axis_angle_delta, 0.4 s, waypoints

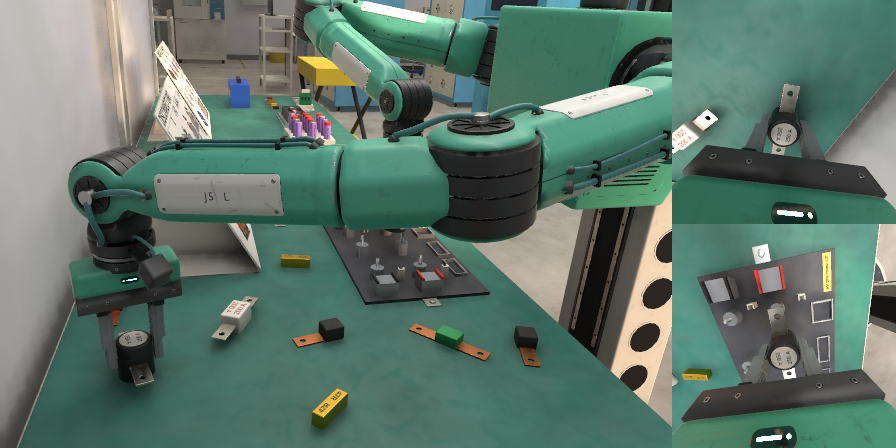R 347 -73 866, -1 -1 -100, -100 0 1, 41. L 781 238 831, 0 1 -100, 96 27 0, 41. Base. Camera 693 830 1229, -23 -90 -38, -97 23 4

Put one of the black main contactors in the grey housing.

right position: 0.1 -0.1 -0.9; rotation: -0.02 -0.66 -0.75 0.7; gripper: 3.1
left position: 0.0 0.0 0.0; rotation: 0.62 -0.75 -0.21 0.1; gripper: 3.1
base: 0.0 0.0 0.0
